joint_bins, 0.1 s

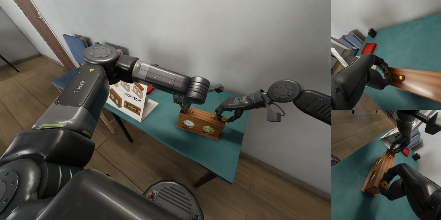R joints 94 42 -94 96 112 -55 -38, 478 -95 921, 0 0 -100, 10 99 0, 17, tips 15 30 124, 24 62 125, 6 63 124, -10 42 56, -22 42 51. L joints 102 25 -103 110 62 -98 121, 480 101 921, 0 0 -100, -80 -60 0, 18, tips 16 -31 124, 23 -63 125, 7 -63 125, -10 -42 56, -22 -41 51. Torso joints 260. Base. Camera 100 30 1346, 59 27 -76, 39 -92 -3

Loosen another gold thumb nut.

127 121 131 117 135 112 103 6 128 128 128 128 128 128 128 128 128 128 128 128 128 128 128 135 121 120 120 144 127 148 8 128 128 128 128 128 128 128 128 128 128 128 128 128 128 128 127 128 128 128
